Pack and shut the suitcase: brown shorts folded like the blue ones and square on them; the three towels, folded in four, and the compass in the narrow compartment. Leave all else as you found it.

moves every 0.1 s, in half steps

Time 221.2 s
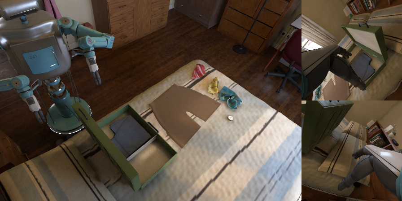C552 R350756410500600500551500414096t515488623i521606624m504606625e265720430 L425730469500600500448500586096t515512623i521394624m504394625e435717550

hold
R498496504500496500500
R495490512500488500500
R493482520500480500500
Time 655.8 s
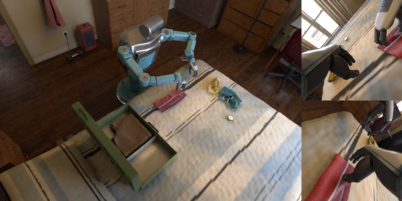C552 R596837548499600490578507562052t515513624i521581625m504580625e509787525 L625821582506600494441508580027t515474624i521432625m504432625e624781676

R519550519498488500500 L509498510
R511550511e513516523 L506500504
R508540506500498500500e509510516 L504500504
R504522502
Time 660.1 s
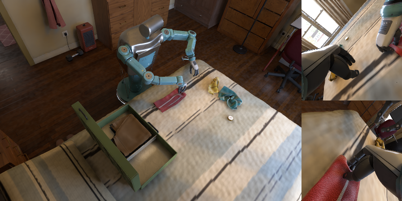C552 R601850553499599489574508567018t515517625i521549625m504550625e515792534 L627820584506600494441508580027t515474624i521432625m504432625e624780678

Rm500495500
Rt501513498i500496499m500499499
Rt501521496i499493497m500498497
Rt502526494i499490495m500496497
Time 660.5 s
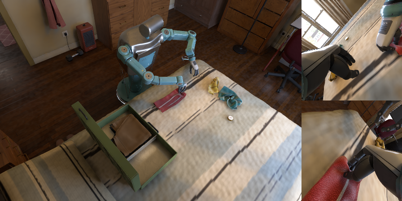C552 R600850553499599489574508567010t515521624i520545624m504548624e515792534 L626820584506600494441508580027t515474624i521432625m504432625e624780678

Ri499491496
hold
Rt502522495m501495498
Rt502523495
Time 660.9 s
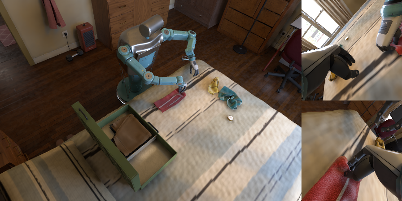C552 R601850553499599489574508567008t515523624i522544624m505547624e515792534 L626820584506600494441508580027t515474624i521432625m504432625e624780678

hold
Rm500495498
Rt502523494m500494498
hold
Rt502524494
hold
hold
R500504500
hold
hold
hold
R500506500
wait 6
R498496498504500498500 L496500496500502500500
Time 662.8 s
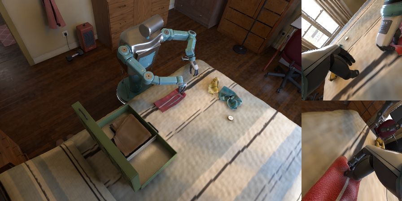C552 R601850553499599489574508567007t515523625i522544624m505546625e515792534 L626820584506600494441508580027t515474624i521432625m504432625e624780678

R494486496506500494500e485496481 L490500494498504500500
R490476492508500492500e477494471 L485500489498504502500
R487466487510500493500 L479498489500504502500
R485464485510500493500 L479498487500506500500
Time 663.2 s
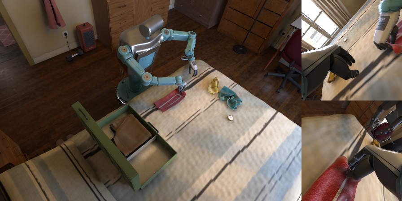C552 R599845551503600494574502567006t515525625i523545624m505546625e511791529 L623820582505600493443508582027t515474624i521432625m504432625e624780677

R485462485510498493500 L479498487498506500500
R481466483510498493500 L481500487500506500500
R479472481510500493500 L483500489500506500500
R475474477510500493500 L485500489500506500500
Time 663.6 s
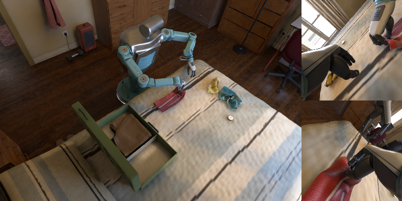C552 R595838548509600501574492567006t515525625i523546624m505547626e504791523 L619820579505600493447509584027t515474624i521432625m504432625e624782674

R475472479510500493500 L484500491500504500500
R475474479510500493500 L485500489500504500500
R477474479510500493500 L485500489500506500500
R475476477510500491500 L484500491
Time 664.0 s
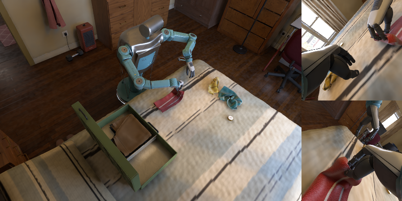C552 R591833544514599508573484566006t515525625i523546624m505547626e497792518 L616820577504600492449509586027t515474624i521432625m504432625e625783671

R475478477508500492500 L484500491500504500500
R473484475508498492500 L485500489500504500500e503498488
R471486473510498493500 L486502491500504500500
R467490472510500493500 L486502491500504500500
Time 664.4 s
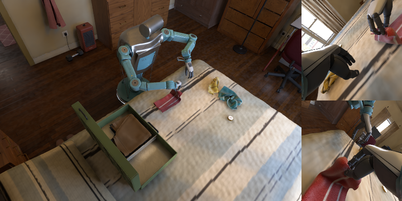C552 R585828539521597515571474565006t515526625i523546624m505547626e489794515 L613820575504600492452509587027t515474624i521432625m504432625e625783669

R469490472510500495500 L484500491
R469490472510498495500e467504488 L484500491500504500500
R469490472510498495500e467502488 L486500491
R469490470508500492500 L484500491500504500500
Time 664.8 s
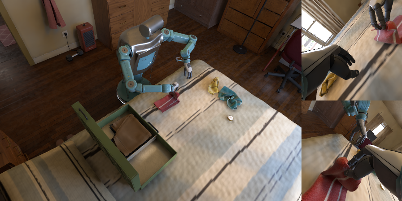C552 R578826533525594522570466564006t515526625i523546624m505547626e481795513 L610820573504600492454509589027t515474624i521432625m504432625e625784666

R469494472508500492500 L483500489500504500500
R469502472510500493500 L481500487500504500500
R469508472510500491500 L481500487500504500500
R469512472511500489500 L479500487500506500500
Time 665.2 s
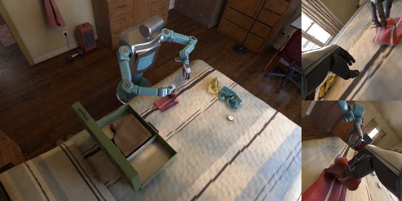C552 R572825528531591529567458561006t516526625i523546624m505547626e474799512 L606820571504600492457509590027t515474624i521432625m504432625e625785662

R469514472508500490500 L479500487500506500500
R475512477508500492500 L481500487
R481508483506500494500 L486500491500502502500
R490504492504500496500 L492500496500502502500
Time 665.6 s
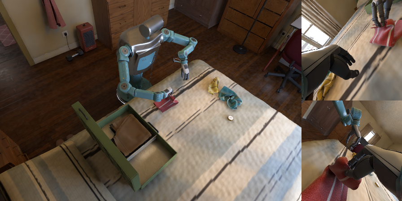C552 R567828523537587534564450558006t516526625i523546624m505547626e469802513 L602820568503600492460509591027t515474624i521432625m504432625e625787658

hold
Rm500493496
hold
R500500500
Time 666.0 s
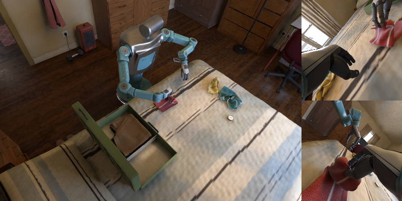C552 R566828522537586534564450558006t516526625i523547624m505547626e469802514 L601820568503600492460509591027t515474624i521432625m504432625e625787658

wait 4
R494504496
R490508492
R485512487500500498500
R481516483
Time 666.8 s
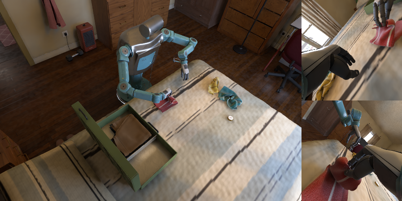C552 R564829521537586534564449558006t516526625i523547624m504547626e468803514 L601820568503600492460509591027t515474624i521432625m504432625e625787658

R479518481502500498500
R479518481
R479516481502498498500
R479516481
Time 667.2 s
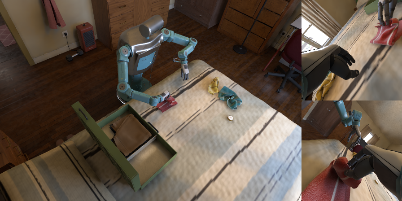C552 R560833517538585535563448558006t516526625i523547624m504547626e465804514 L601820568503600492460509591027t515474624i521432625m504432625e625787658

R481520485e488500499
R483524485e490500500
R485524487e494504502
R485526487e496506506
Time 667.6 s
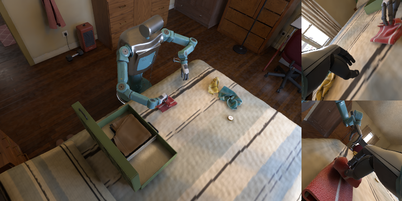C552 R556837514539585536563447558006t516526625i523547624m504547626e464805514 L601820568503600492460509591027t515474624i521432625m504432625e625787658

R485526487
R487524489
R488522491
R490516494
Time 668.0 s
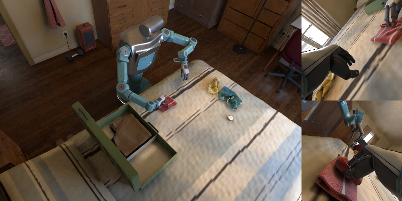C552 R553843512539585536562447558006t516526625i523547624m504547626e463806515 L601820568503600492460509591027t515474624i521432625m504432625e625787658

R494508496
hold
hold
hold
R500498500498500502500t501519495i497493497m500496497
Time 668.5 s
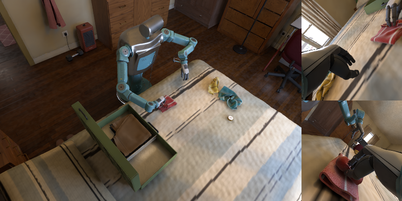C552 R552844511538585536563447558006t516526625i523546624m504547626e463806515 L601820568503600492460509591027t515474624i521432625m504432625e625787658

R500498500496500504500t500508498i499505501m499510500
R500496498494502506500t500497500i500521502m500520501
R498494500492502508500t500492500i499524501m500521500
R498492500492500510500t500490500i499525498m501516499
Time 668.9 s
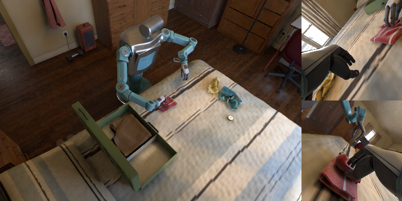C552 R552843511536588532565452559018t515526624i522557627m504561626e462805515 L601820568503600492460509591027t515474624i521432625m504432625e625787658

R500492498492500510500t500493500i499514498m500511499
R498494498492500510500t500498500
R496494498492500510500i500501500
R496494496492500510500i500499501
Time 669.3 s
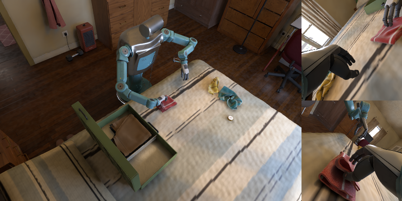C552 R551842510529592526568461562042t515518624i521576625m504575625e462802513 L601820568503600492460509591027t515474624i521432625m504432625e625787658

R496494498492500508500
R494496498492500510500
R494494496492500510500
R491494490492500510500
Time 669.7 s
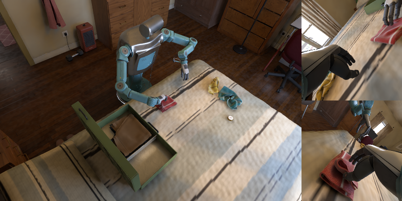C552 R550841509523595521570469564042t515518624i521575626m504575625e461800512 L601820568503600492460509591027t515474624i521432625m504432625e625787658

R483494485492500510500
R477494481492500508500
R475496479494500508500e486482491
R475496479496500506500e486484493
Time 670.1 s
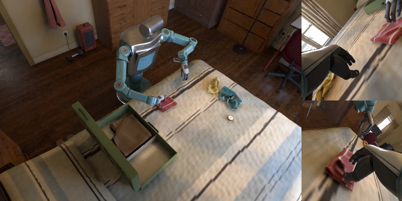C552 R546840505516598514572478566042t515518624i521575626m504575625e459797510 L601820568503600492460509591027t515474624i521432625m504432625e625787658

R473496477e486488495
R471498477498500502500
R473498477498500502500
R475498477
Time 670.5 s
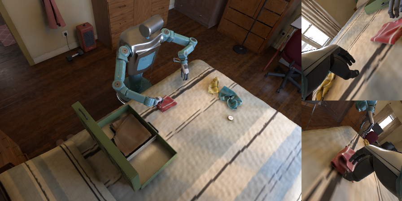C552 R540839501515598513573480566042t515518624i521575626m504575625e456795509 L601820568503600492460509591027t515474624i521432625m504432625e625787658

R473496477498500502500
R475492479
R477486481500502502500
R479480483500504502500
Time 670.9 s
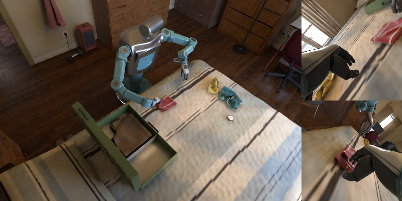C552 R535838496514598512573482566042t515518624i521575626m504575625e453793509 L601820568503600492460509591027t515474624i521432625m504432625e625787658

R483476485500506500500
R487478487500506500500
R491484490500504500500
R494490496500502500500
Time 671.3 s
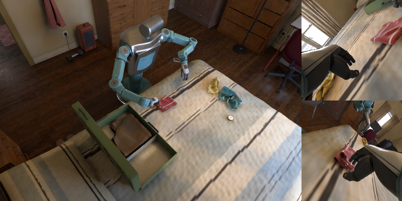C552 R531833493514598511576482563042t515518624i521575626m504575625e450791509 L601820568503600492460509591027t515474624i521432625m504432625e625787658

hold
R500500500
hold
R500500500 L498502498t500503500i500497500m500497500
R494494500500506502500 L489504489500498498500t500509500i500491500m500491500
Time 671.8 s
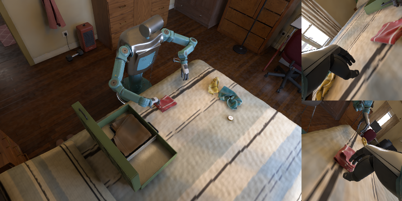C552 R531833493514598511576482563042t515518624i521575626m504575625e450791509 L601820568503600492460509591028t515475624i521432626m504432625e625787658

R490488500500514502500 L477506479498496498500t500513500i500487500m500487500
R484484501498520502500 L462508468498494498500
R480480503498524502500 L452510462498494498500e487520433
R478476503500526502500 L448512455496492498500e484520427
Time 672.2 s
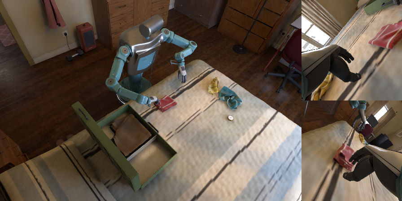C552 R529830493514599508583484554042t515518624i521575626m504575625e442789509 L595822563504600491457510590052t515486624i521420626m504420625e623791647

R476476503500526504500 L450512455496492498500
R478476501500526504500 L448512455496492498500
R478476501500526502500 L448512455496492498500
R478476503500526502500 L448512455496492498500
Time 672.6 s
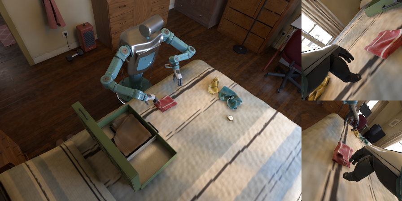C552 R523824493513599505593486535042t515518624i521575626m504575625e433785511 L583824552507599488452513587054t515488624i521419625m504419625e617795632

R478476503498526504500 L448512455496492498500
R478476501498526504500 L448512457496492498500e461510436
R478476501500526502500 L450512457496494498500
R476478503500526502500 L454512460496494496500
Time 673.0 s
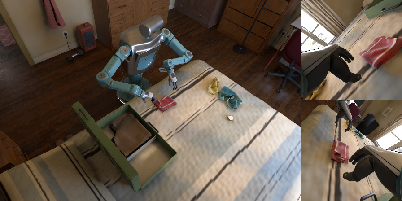C552 R518819493511599502598489516042t515518624i521575626m504575625e425780514 L573827543509599486447516583054t515488624i521419625m504419625e609798618

R472480503500528504500 L458514464496492498500
R470482503502530506500 L462514468498492498500
R470482503502532506500 L465512470498492498500
R470482503502532506500 L467512470498494498500
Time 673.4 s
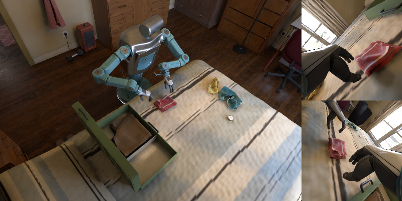C552 R512815494507600500600493494042t515518624i521575626m504575625e418774517 L564830536512598485443519580054t515488624i521419625m504419625e600801609

R470480503502532504500 L467514470496494498500
R470482501502530504500 L467514470496494498500e463500470
R468482500502530506500 L467514470498492500500e463498470
R468482502502532506500 L469512470498492500500e461500470
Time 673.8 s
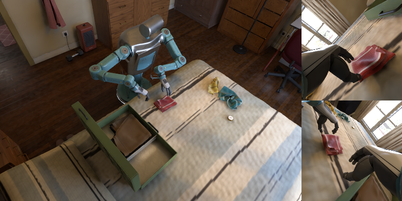C552 R506812494504600500597496474042t515518624i521575626m504575625e412769521 L558832530513598484440521577054t515488624i521419625m504419625e592801603

R470482503500532506500 L469514472498494498500e465494470
R470484503502532506500 L473516477496494498500e473484475
R468486500502532506500 L479518481e477490483
R468488500504532506500 L489524489e484504493
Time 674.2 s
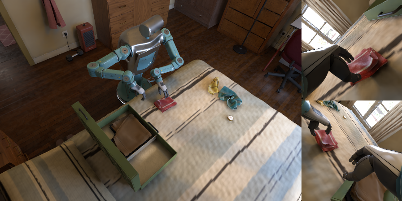C552 R498808495499600500586501449042t515518624i521575626m504575625e408766525 L552836524515597483436523573054t515488624i521419625m504419625e585799597

R468492502504530504500 L496528496e492512502
R468492502504530504500 L498530500500500500500e494512504
R468492502504530506500 L498528500
R474494501504526506500 L498524500
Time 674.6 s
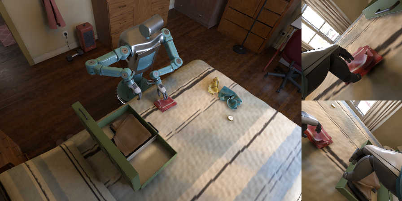C552 R491806495496600504573505431042t515518624i521575626m504575625e405763528 L551842523515597483436523573054t515488624i521419625m504419625e583802598

R480496499504520504500 L500518498
hold
L500502500
R500500500500500500500
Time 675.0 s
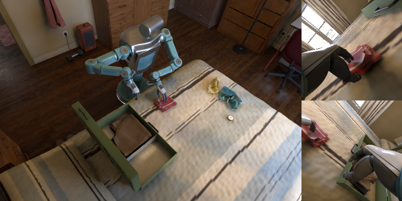C552 R489805495495600506566507425042t515518624i521575626m504575625e404762528 L551844523515597483436523573054t515488624i521419625m504419625e583803598

hold
L500502500
L500508502
L498512502
L498512502
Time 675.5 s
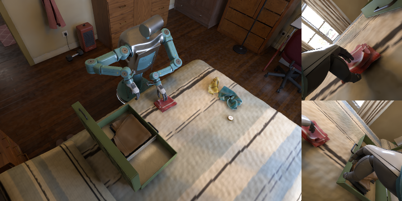C552 R489805495495600506566507425042t515518624i521575626m504575625e404762529 L551846523515597483436523573054t515488624i521419625m504419625e583804599

L498508502
L498506502
L498506502
hold
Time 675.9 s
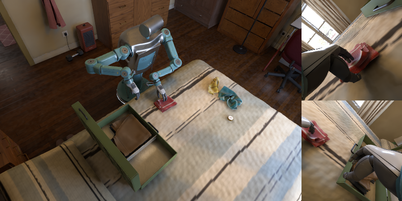C552 R489805495495600506566507425042t515518624i521575626m504575625e404762529 L551847524515597483436523573054t515488624i521419625m504419625e582804599

L500504500
hold
L500502500
L500502500
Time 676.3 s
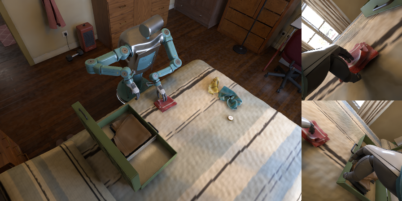C552 R489805495495600506566507425042t515518624i521575626m504575625e404762529 L551848524515597483436523573054t515488624i521419625m504419625e582805599

L500504500
hold
L500502500
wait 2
Lt500494500i500505500m500505500
hold
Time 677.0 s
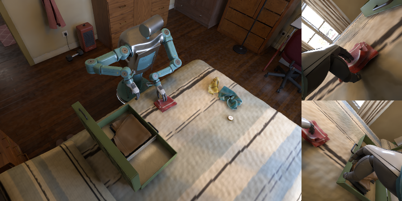C552 R489805495495600506566507425042t515518624i521575626m504575625e404762529 L551848524515597483436523573053t515487624i521419626m504419625e582805599

Li500505500m500505500
Lt500496500i500505500m500505500
L500502500t500497500i500505500m500505500
Lt500497500i500506500m500505500
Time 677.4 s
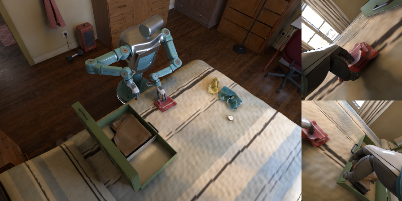C552 R489805495495600506566507425042t515518624i521575626m504575625e404762529 L551848524515597483436523573041t515481624i521425626m504424626e582805599

Lt500497501i500506500m500506500
Lt500497500i500506499
Lt500496500i500507499m500506499
Lt500495500i500506500m500506500
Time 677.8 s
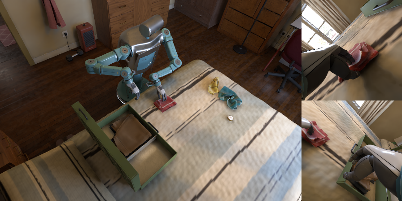C552 R489805495495600506566507425042t515518624i521575626m504575625e404762529 L551848524515597483436523573033t515477624i521430625m504429626e582805599

Lm500506499
Lt500496500i500505500m500506500
Lt500495500i500507500m500507500
L500504500t500495500
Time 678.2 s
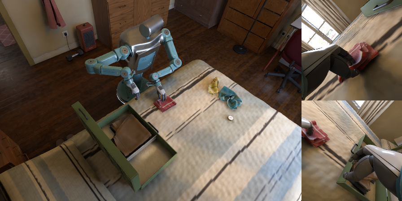C552 R489805495495600506566507425042t515518624i521575626m504575625e404762529 L551848524515597483436523573023t515472625i521435626m504433626e582805599

Lt500495500i500507499m500507499
Lt500495500i500509499m500508499
Lt500495500m500503499
Lt500494499i500506499
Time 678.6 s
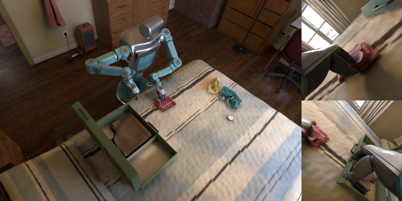C552 R489805495495600506566507425042t515518624i521575626m504575625e404762529 L551848524516597483436523573014t515468625i521440627m504437627e582805599

L498506500t500494500i500502499
Lt500494500
L498506502t500494500
Lt500492499m500502499
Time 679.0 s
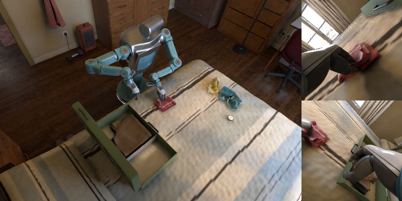C552 R489805495495600506566507425042t515518624i521575626m504575625e404762529 L551848524516597483436523573011t515464625i521439626m504436626e582805599

Lt500491499
L500506500i500504499
Lt501490496i499509497m500505498
Lt501484493i499514495m500507497
